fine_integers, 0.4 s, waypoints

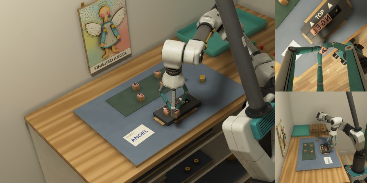R 446 34 98, 8 -4 -100, -99 -15 -7, 15, tips 0 -7 195, 17 4 198, -17 4 199. Base. Camera -431 1085 1279, 56 -55 -62, -75 -66 -9
44576,3448,9787,-23624,20353,-1274,1512,0,-734,19532,1706,397,19815,-1655,398,19854,0,0,0

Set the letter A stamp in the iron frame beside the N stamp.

46230,-1378,9841,-13693,28888,-1178,5,0,-581,19471,-93,-3,19316,141,84,19344,-7,-4,0
